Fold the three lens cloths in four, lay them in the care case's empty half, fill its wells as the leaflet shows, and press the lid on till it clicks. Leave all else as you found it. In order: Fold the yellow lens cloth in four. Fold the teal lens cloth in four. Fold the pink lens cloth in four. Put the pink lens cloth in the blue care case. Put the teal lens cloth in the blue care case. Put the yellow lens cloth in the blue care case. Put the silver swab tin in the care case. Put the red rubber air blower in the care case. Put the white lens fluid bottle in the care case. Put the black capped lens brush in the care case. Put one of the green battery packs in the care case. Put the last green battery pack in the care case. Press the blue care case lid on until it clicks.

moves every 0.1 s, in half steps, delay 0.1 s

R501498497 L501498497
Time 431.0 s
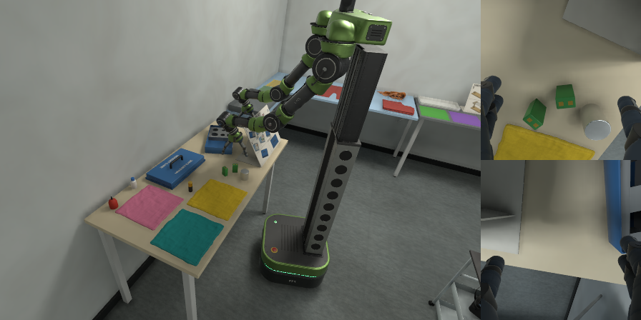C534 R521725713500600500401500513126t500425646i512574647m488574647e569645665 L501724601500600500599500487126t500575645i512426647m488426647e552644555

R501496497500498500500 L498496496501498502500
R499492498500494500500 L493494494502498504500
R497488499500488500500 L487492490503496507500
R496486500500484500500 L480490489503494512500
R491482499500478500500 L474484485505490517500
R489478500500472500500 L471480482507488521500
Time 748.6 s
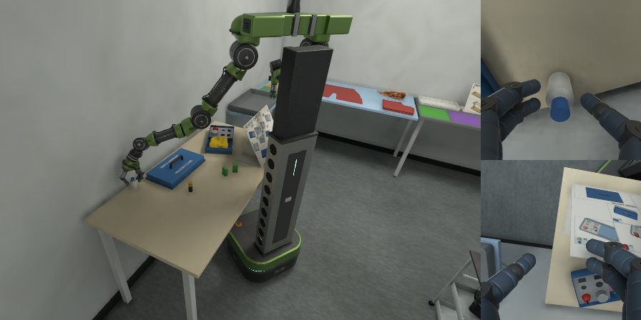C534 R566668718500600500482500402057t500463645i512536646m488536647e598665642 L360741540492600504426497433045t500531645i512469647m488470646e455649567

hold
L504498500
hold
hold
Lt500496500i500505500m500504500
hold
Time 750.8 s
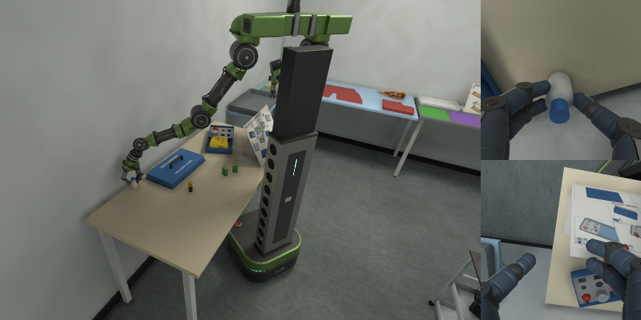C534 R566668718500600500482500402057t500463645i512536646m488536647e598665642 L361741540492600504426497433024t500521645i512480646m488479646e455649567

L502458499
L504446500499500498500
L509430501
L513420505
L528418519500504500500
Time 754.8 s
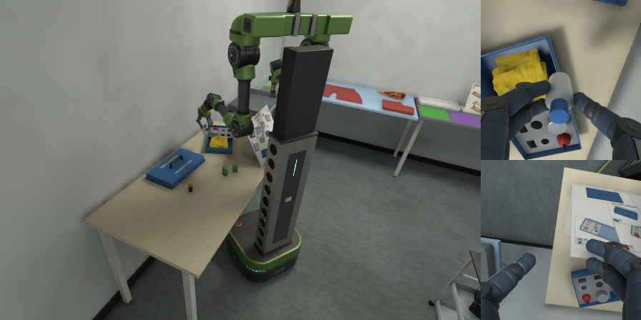C534 R566668718500600500482500402057t500463645i512536646m488536647e597665642 L450711660500600507409497541024t500521645i512480646m488479646e508665575

L559510583502526499500
L559510583502524499500
L559512583502524499500
L560512581502522499500
L560514581502522499500
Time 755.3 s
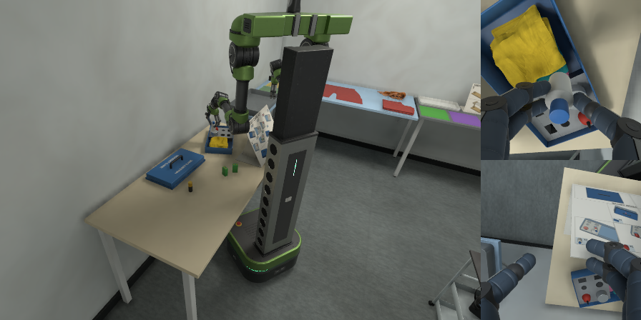C534 R566668718500600500482500402057t500463645i512536646m488536647e598665642 L464714681502600508419497559024t500521645i512480646m488479646e505665584

L560518579500522500500
L555526572500520500500
L546536561502516499500
L529546538501510497500
L513550516
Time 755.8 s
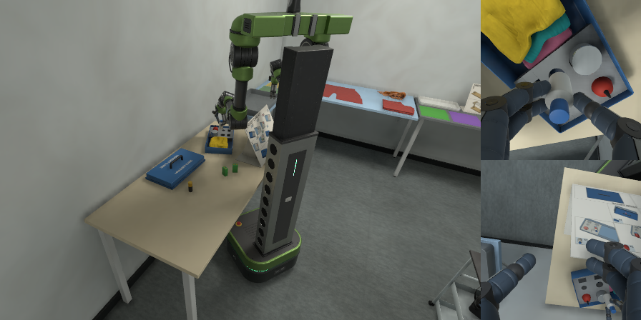C534 R566668718500600500482500402057t500463645i512536646m488536647e598665642 L475720695503600507428497569024t500521645i512480646m488479646e503664595

L504546500
L501536497
L501522497
hold
hold
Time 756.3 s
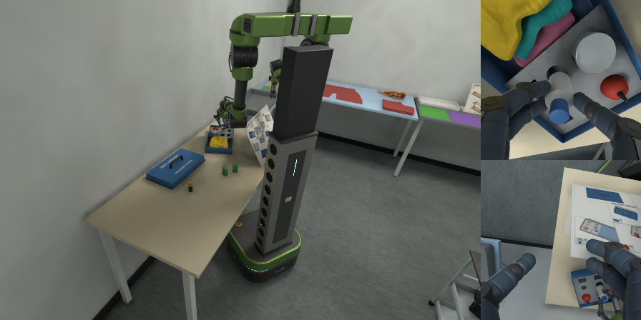C534 R566668718500600500482500402057t500463645i512536646m488536647e598665642 L476729697504600507428498570024t500521645i512480646m488479646e503664596

hold
hold
Li500505499m500506498
L498498496
hold
hold
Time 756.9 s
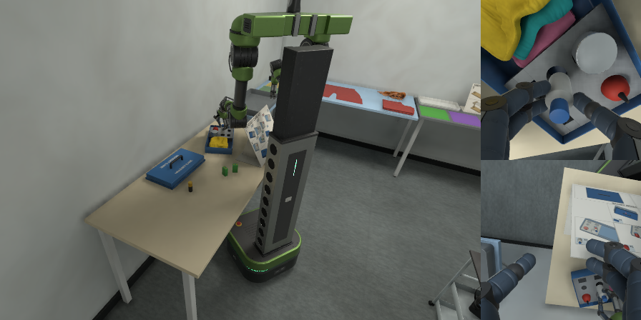C534 R566668718500600500482500402057t500463645i512536646m488536647e598665642 L476729696504600507428498570024t500521645i512480647m488479646e503664596

L499498498
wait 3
L502502495
L503504492
L503506492
L502506495
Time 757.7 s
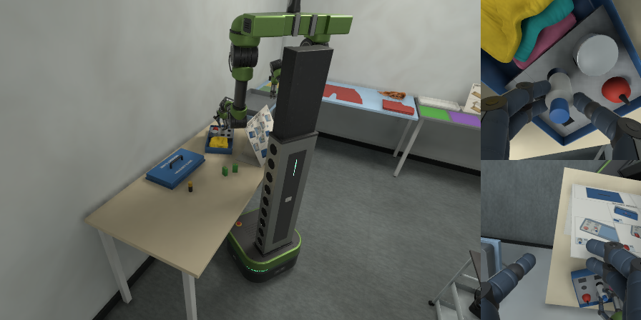C534 R566668718500600500482500402057t500463645i512536646m488536647e598665642 L476729696504600507428498570024t500521645i512480647m488479646e503664595

L502508495
L501510497
L501510497
L501510497
L501510497
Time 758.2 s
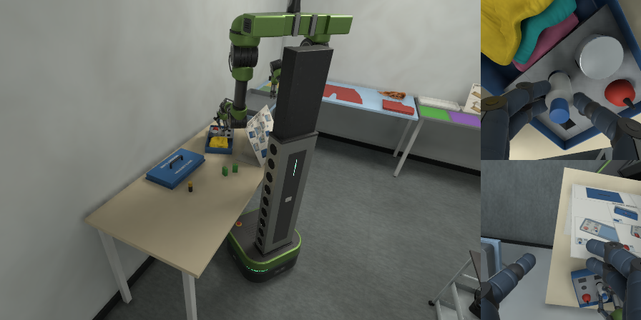C534 R566668718500600500482500402057t500463645i512536646m488536647e598665642 L476732695504600507428498570024t500521645i512480647m488479646e503664595

L501512497
L499512498
L499512498
L499512498
L501512497
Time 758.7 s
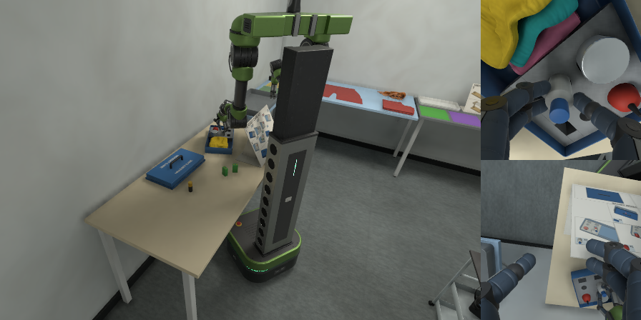C534 R566668718500600500482500402057t500463645i512536646m488536647e598665642 L476735695504600507428498570024t500521645i512480647m488479646e503664595

L502512499
L502512499
L499514498
L499512498
L499512498
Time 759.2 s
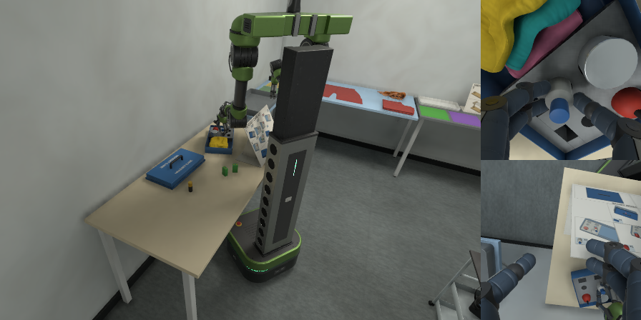C534 R566668718500600500482500402057t500463645i512536646m488536647e598665642 L476738695504600507428498570024t500521645i512480647m488479646e503664596

L501510497
L501508497
L501506497
L499504498
hold
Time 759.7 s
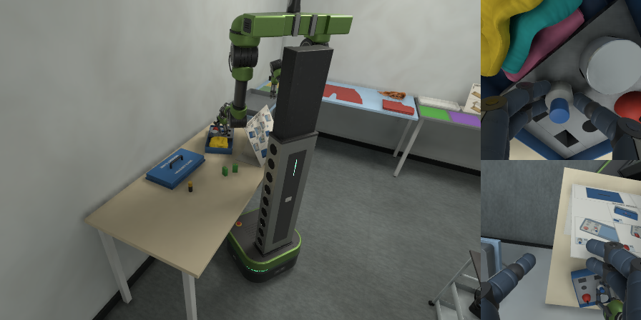C534 R566668718500600500482500402057t500463645i512536646m488536647e598665642 L476740695504600507428497570024t500521645i512480647m488479646e503664596

L499502498
hold
hold
L501498497
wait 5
Lt500497499i500503499m500502499
Lt500499500i500501500m500501500
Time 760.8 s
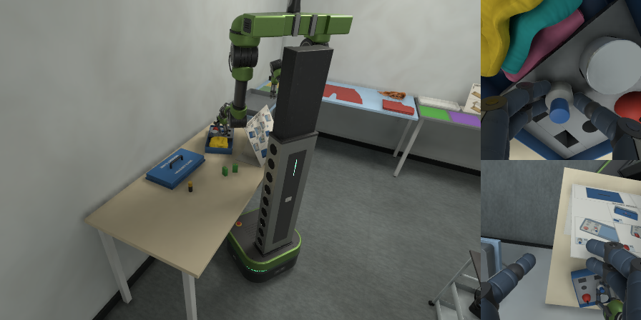C534 R566668718500600500482500402057t500463645i512536646m488536647e598665642 L476740695504600507428497570026t500522645i512480647m488479646e503664596

Lt500501500i500498500m500499500
Lt500503500i500497500m500497500
Lt500504500i500496500m500496500
Lt500504500i500496500m500496500
Li500496500
hold
Lt500501500
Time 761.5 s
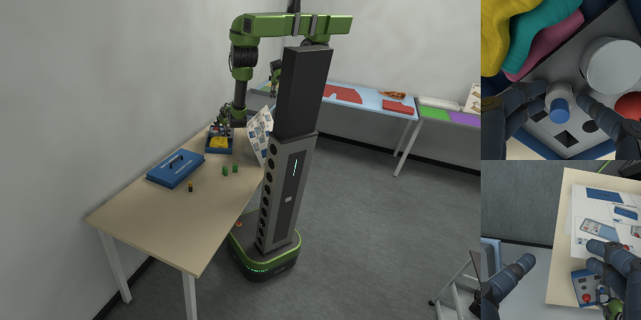C534 R566668718500600500482500402057t500463645i512536646m488536647e598665642 L476740695504600507428498570036t500527645i512474647m488474646e503664596

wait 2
L501488497
L501474497
L501456497
L499440498
L496424495500498500500
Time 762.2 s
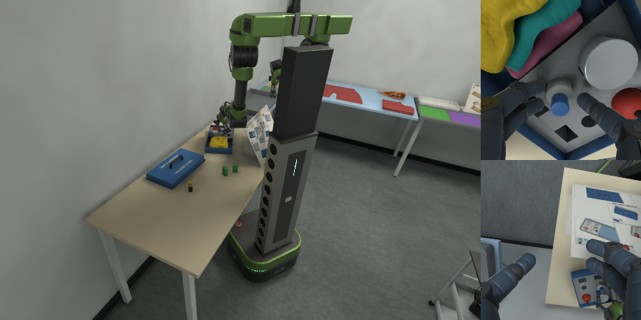C534 R566668718500600500482500402057t500463645i512536646m488536647e598665642 L476734695504600508428497570036t500527645i512474647m488474646e503664595

L488416488498494501500
L469424463496482502500
L449440441493470503500
L434458422491462504500
L429468415490460502500
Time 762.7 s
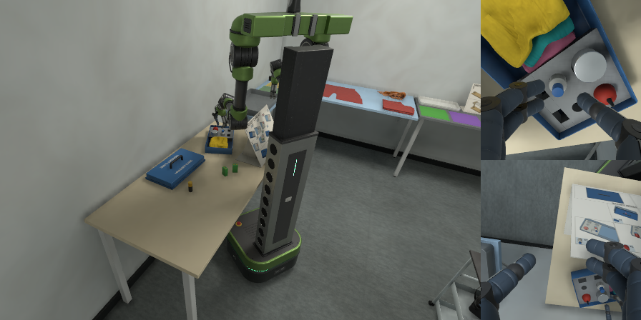C534 R566668718500600500482500402057t500463645i512536646m488536647e598665642 L468719687501600505419498558036t500527645i512474647m488474646e503665590

L431478410492458501500
L435482408494458502500
L442488405494456502500
L450492402496456502500
L456496401498456501500
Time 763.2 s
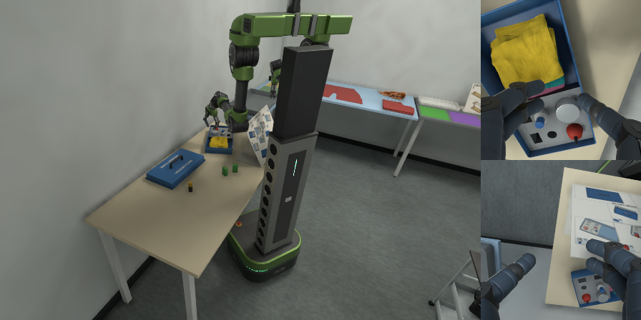C534 R566668718500600500482500402057t500463645i512536646m488536647e598665642 L454715667500600501404500529036t500527645i512474647m488474646e505665582

L461498404498458501500
L463496407498458501500
L463496409498458501500
L465498408500456500500
L466496410500456500500
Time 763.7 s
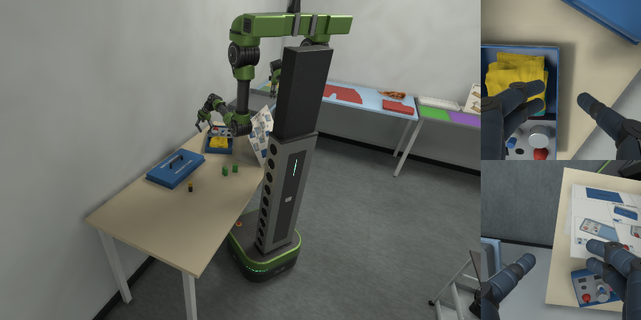C534 R566668718500600500482500402057t500463645i512536646m488536647e598665642 L446715648500600501400500500036t500527645i512474647m488474646e510665574

L469498411500456500500
L469498411498458501500
L468498409498458501500
L467496407498458501500
L468498405498456501500
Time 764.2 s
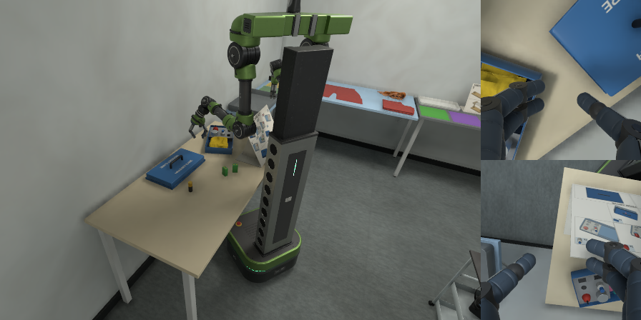C534 R566668718500600500482500402057t500463645i512536646m488536647e598665642 L438714627500600501406500465036t500527645i512474647m488474646e515665570

L469498402498456501500
L468498400498456501500
L469500396500458500500
L471500391500458500500
L474502387498458501500
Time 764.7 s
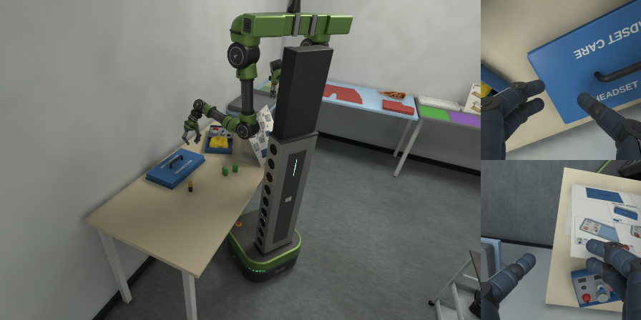C534 R566668718500600500482500402057t500463645i512536646m488536647e597665642 L432714607500600501421501439036t500527645i512474647m488474646e519664572

L481502384498460501500
L487504382498462501500
L495506381498464501500
L501508380498464501500
L508510381498464501500
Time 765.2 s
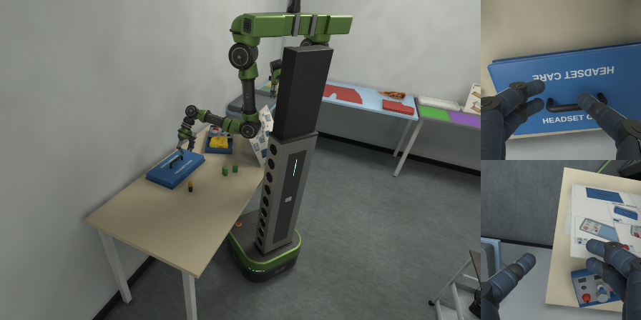C534 R566668718500600500482500402057t500463645i512536646m488536647e597665642 L428715582500600501442501418036t500527645i512474647m488474646e522664576

L513512383498464501500
L520514383498462501500
L528516386498460501500
L535520394498460501500
L538524406498464501500
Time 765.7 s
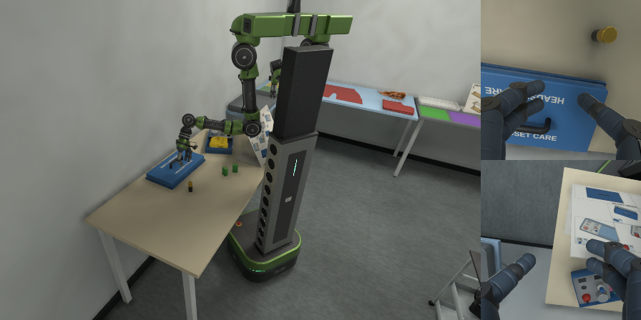C534 R566668718500600500482500402057t500463645i512536646m488536647e597665642 L432718556499600501468501405036t500527645i512474647m488474646e524664581

L541526422499468498500
L539526438499474498500
L532520454500480500500
L524516466498486501500
L516510480498492501500
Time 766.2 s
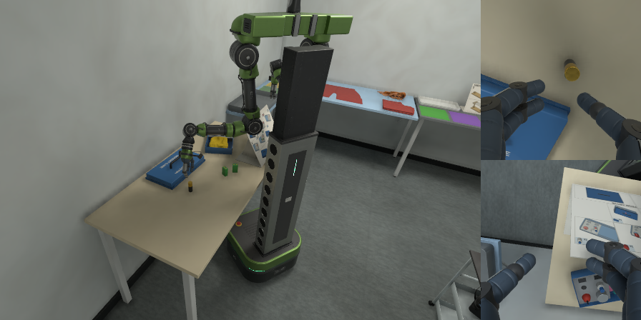C534 R566668718500600500482500402057t500463645i512536646m488536647e597665642 L440724542500600501489501401036t500527645i512474647m488474646e524664585

L509504490
hold
hold
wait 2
L501504497
L501508497500498500500
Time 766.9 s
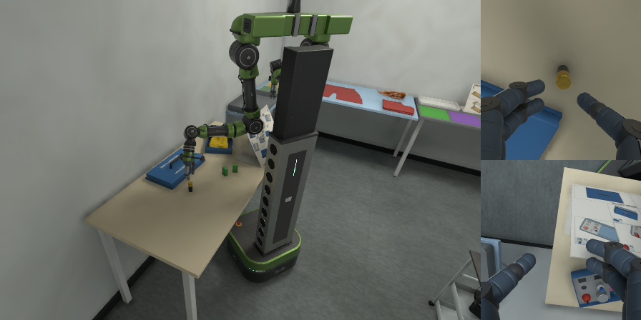C534 R566668718500600500482500402057t500463645i512536646m488536647e597665642 L441725540499600500491500400036t500527645i512474647m488474646e524664585

L502512495
L502512495
L502514495
L503514497
L501514497
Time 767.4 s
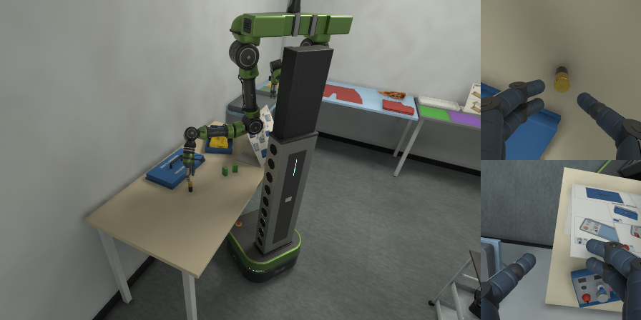C534 R566668718500600500482500402057t500463645i512536646m488536647e597665642 L441727539500600500492500400036t500527645i512474647m488474646e524664585

L501512497499500498500
L501512497
L503512497
L503514497
L503514497
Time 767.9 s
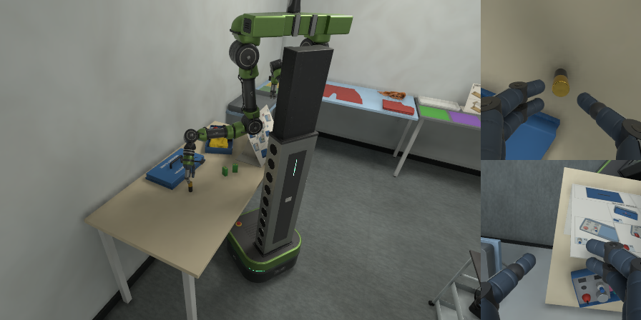C534 R566668718500600500482500402057t500463645i512536646m488536647e597665642 L441730539500600500492500400036t500527645i512474647m488474646e523664585

L501514497
L501514497
L501514497
L502514499
L502514499
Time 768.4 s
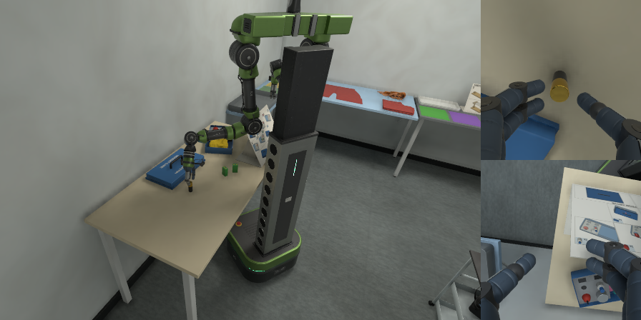C534 R566668718500600500482500402057t500463645i512536646m488536647e597665642 L441733538500600500492500400036t500527645i512474647m488474646e522664585

L502512499
L501512497
L501514497
L501514497
L502514499
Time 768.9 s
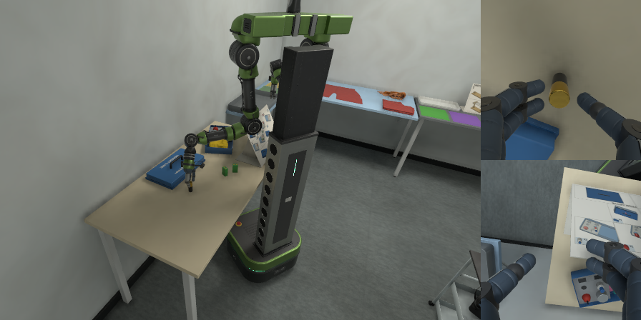C534 R566668718500600500482500402057t500463645i512536646m488536647e597665642 L441737538500600500492500400036t500527645i512474647m488474646e522664584

L502510499
L502506499
hold
hold
hold
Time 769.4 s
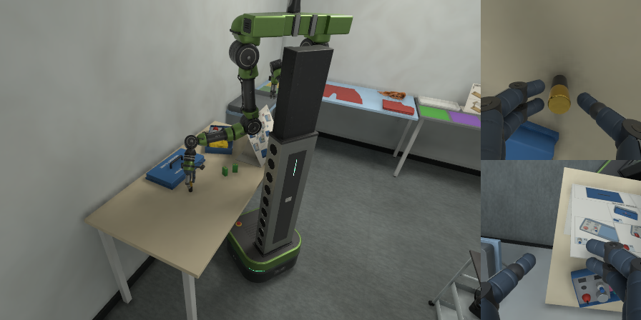C534 R566668718500600500482500402057t500463645i512536646m488536647e597665642 L441738538500600500492500400036t500527645i512474647m488474646e522664584

hold
hold
L502500499
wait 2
Lt500495500i500506500m500504500
hold
Li500506500m500504500
Lt500495500i500506499m500504500
Li500506499m500504500
Lt500496500i500505500m500504500
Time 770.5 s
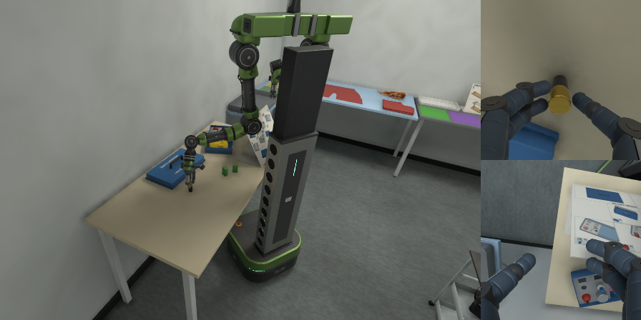C534 R566668718500600500482500402057t500463645i512536646m488536647e597665642 L441738538500600500492500400022t500520645i512483646m488480646e522664584

Lt500495500i500504500m500504500
Li500504500m500504500
Lt500501500i500499500m500504500
Lt500498499i500502499m500501499
Lt500494498i500504499m500503499
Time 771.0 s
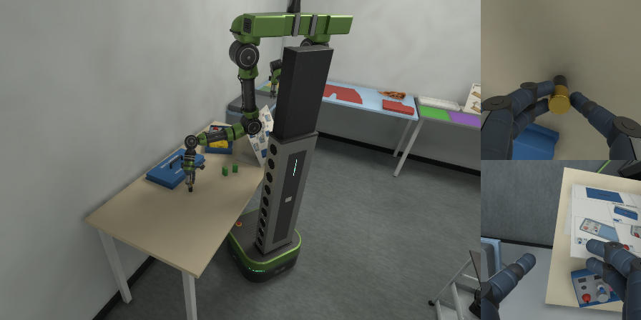C534 R566668718500600500482500402057t500463645i512536646m488536647e597665642 L441738538500600500492500400018t500518646i512485647m488483646e522664584

Li500504499m500502499
hold
Lt500496499
Lm500503499
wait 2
L502490499t500495498
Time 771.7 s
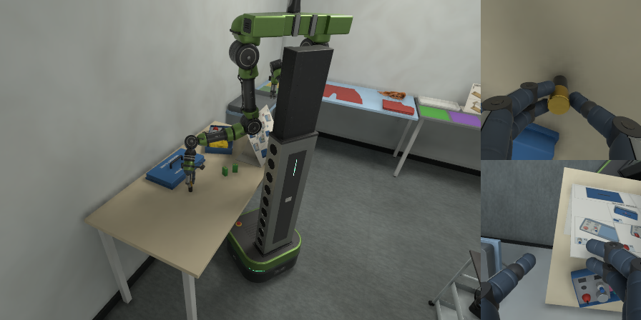C534 R566668718500600500482500402057t500463645i512536646m488536647e597665642 L441738538500600500492500400016t500517645i512485647m488483646e522664584

L502476499i500504498
L502460499m500504499
L500446500
L496432506501502502500i500505499
L491422515503504501500
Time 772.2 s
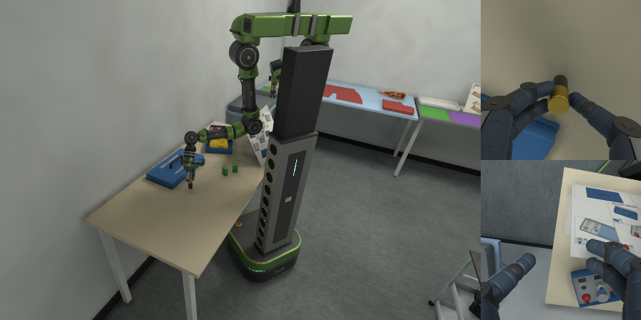C534 R566668718500600500482500402057t500463645i512536646m488536647e597665642 L441728539500600500492500400016t500517645i512485647m488483646e523664585

L478426535503512501500
L463434555500520500500
L456450575500528500500
L458462585500532500500t500495498i500505498m500505498
L469472596502534499500
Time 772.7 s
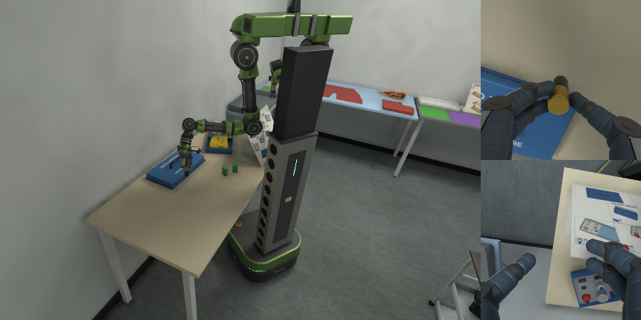C534 R566668718500600500482500402057t500463645i512536646m488536647e597665642 L434716551500600500477500403016t500517645i512485647m488483646e523664581

L478480601502534499500
L488484605502536499500t500494498
L495488605501536502500
L502490606503536501500
L505492604503536501500
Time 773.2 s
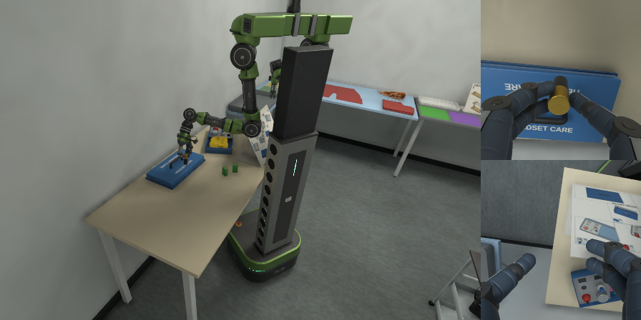C534 R566668718500600500482500402057t500463645i512536646m488536647e597665642 L430713574500600499452499412016t500517645i512485646m488483646e524664576

L510492605502536499500
L512494606502536499500
L515494607502536499500
L519496605503536501500
L521498604503538501500
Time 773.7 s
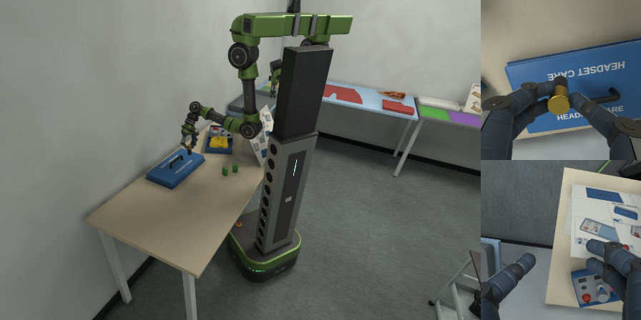C534 R566668718500600500482500402057t500463645i512536646m488536647e597665642 L433711600500600500428499431016t500517645i512485646m488483646e522664571

L524498603502538499500
L524498603502540499500
L524498603502540499500
L526500602502542499500
L526500602502542499500
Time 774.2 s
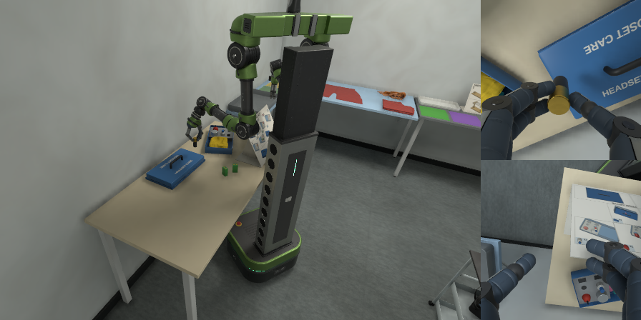C534 R566668718500600500482500402057t500463645i512536646m488536647e597665642 L438711621500600500412500453016t500517645i512485646m488483646e516665570

L529498603502542499500
L528498601502542499500
L532498600502544499500
L531498598502544499500
L532498600503544501500
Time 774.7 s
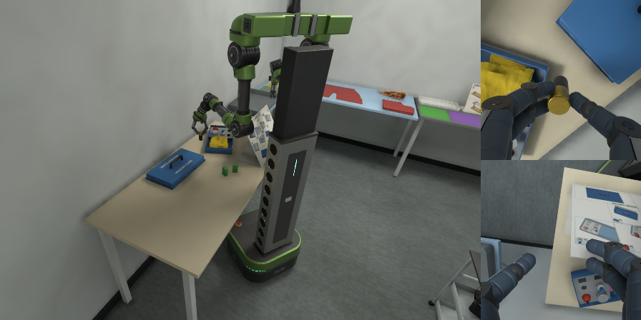C534 R566668718500600500482500402057t500463645i512536646m488536647e597665642 L444711644500600500401500484016t500517645i512485646m488483646e509665575

L533498599502544499500
L536498600502542499500
L538498599500542500500
L540498598500540500500
L542498598502540499500
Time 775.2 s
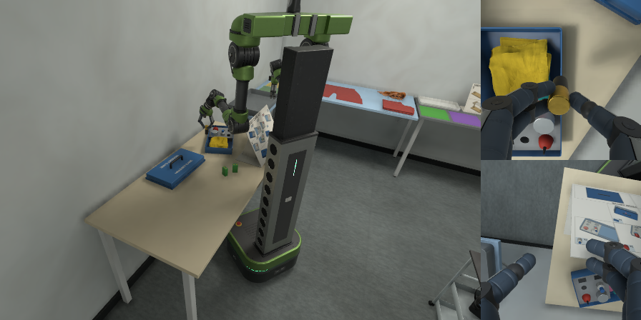C534 R566668718500600500482500402057t500463645i512536646m488536647e598665642 L452711666500600499401500516016t500517645i512485646m488483646e504665585

L545498596502538499500
L549500594502536499500
L553500593502536499500
L554500590502534499500
L555502589502534499500
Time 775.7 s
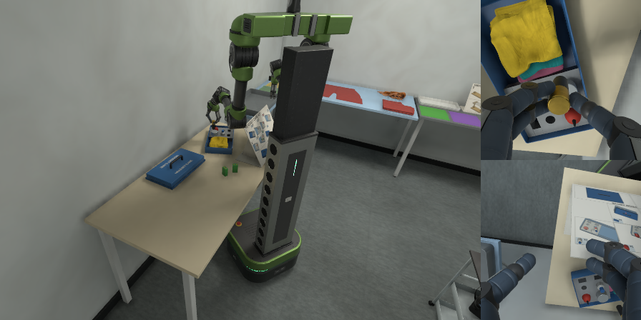C534 R566668718500600500482500402057t500463645i512536646m488536647e598665642 L462712687500600500410500543016t500517645i512485646m488483646e501664597

L557504589502534499500
L557506589502534499500
L557510587502534499500
L549522579502530499500
L537534567501524502500
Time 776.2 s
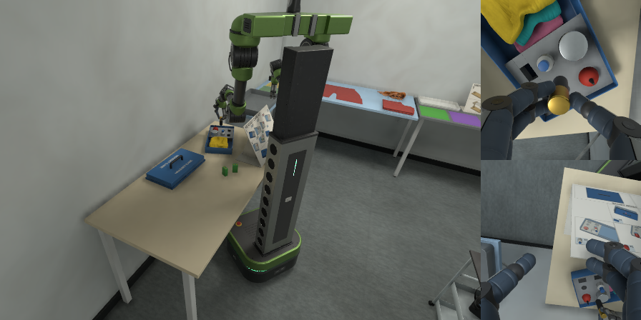C534 R566668718500600500482500402057t500463645i512536646m488536647e598665642 L475715708500600500425500566016t500517645i512485646m488483646e501660610

L521546545500516500500
L509552527502510499500
L499546513
L498536505
L497520503
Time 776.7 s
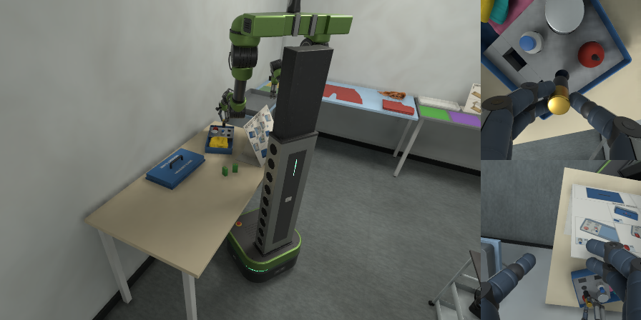C534 R566668718500600500482500402057t500463645i512536646m488536647e598665642 L477725714500600500429500570016t500517645i512485646m488483646e501658616

hold
L499502498
hold
hold
hold
hold
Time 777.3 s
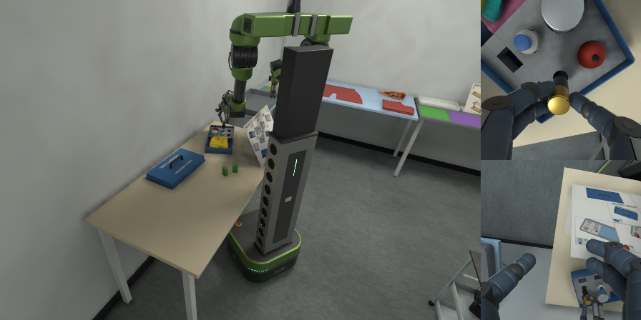C534 R566668718500600500482500402057t500463645i512536646m488536647e598665642 L476726714500600500429500570016t500517645i512485646m488483646e501657616

hold
L499496498
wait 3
L499500498
L498502496
L498506496
L498510496
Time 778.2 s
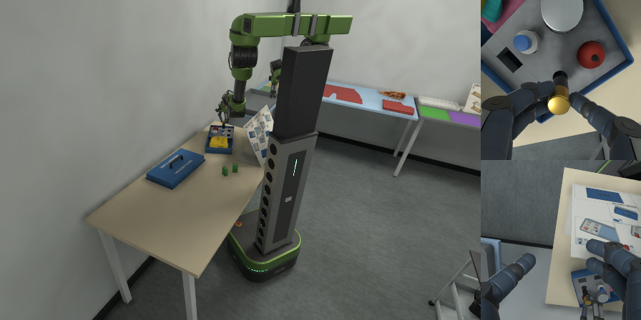C534 R566668718500600500482500402057t500463645i512536646m488536647e598665642 L476726714500600501429500570016t500517645i512485646m488483646e501657616

L500512496
L500512496
L500512496
L499512498
L499512498
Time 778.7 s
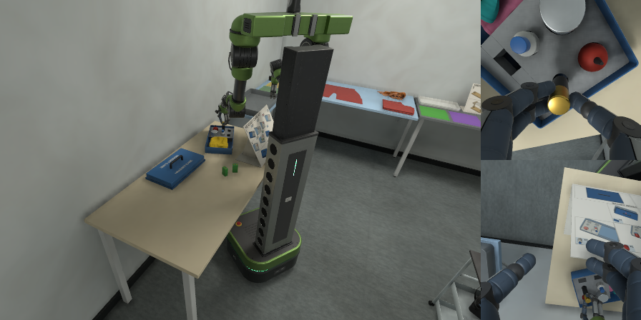C534 R566668718500600500482500402057t500463645i512536646m488536647e598665642 L476729714500600500429500570016t500517645i512485646m488483646e501657617

L499514498
L501514497
L501512497t500495499i500505498
L501512497
L500512500
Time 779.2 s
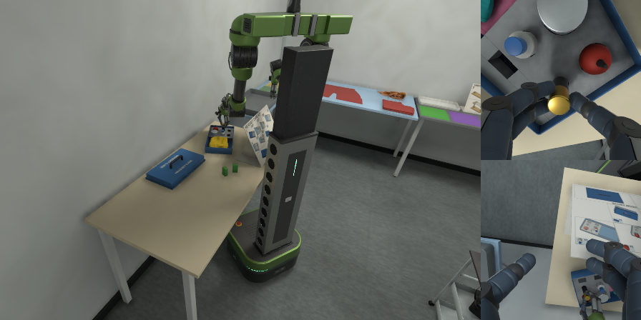C534 R566668718500600500482500402057t500463645i512536646m488536647e598665642 L476732714500600500429500570016t500517645i512486646m488483646e501657617

L499512498
L499512498
L499512498
L501512497
L501512497
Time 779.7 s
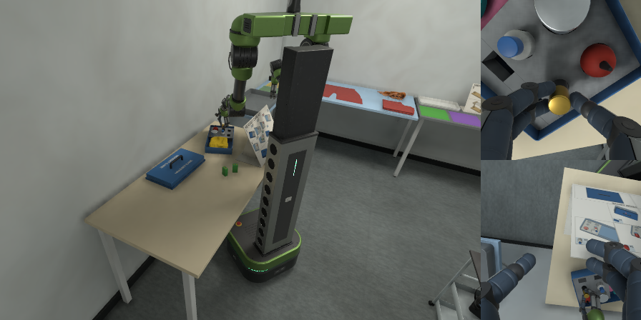C534 R566668718500600500482500402057t500463645i512536646m488536647e598665642 L476735714500600500429500570016t500517645i512486646m488483646e501657618

L502510499
L500508500
L499508498
hold
L500504496
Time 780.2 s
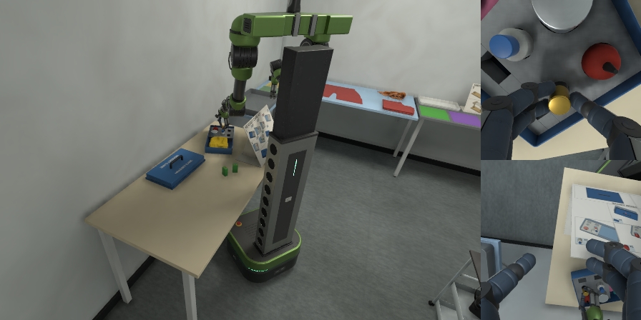C534 R566668718500600500482500402057t500463645i512536646m488536647e598665642 L476737714500600500429500570016t500517645i512486646m488483646e501656619

hold
hold
hold
Li500504499m500503499
Lt500498499i500502499m500502499
Lt500501500i500499500m500499500
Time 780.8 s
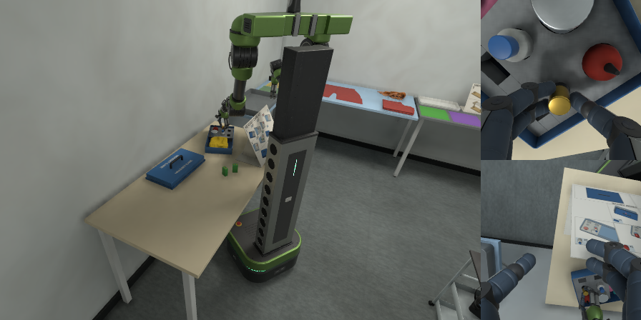C534 R566668718500600500482500402057t500463645i512536646m488536647e598665642 L476738714500600501429500570017t500518645i512485646m488483646e501656619

Lt500502500i500498500m500498500
Lt500503500i500497500m500497500
Lt500504500i500496500m500496500
Lt500506500i500492500m500494500
Lm500496500
Lm500497501
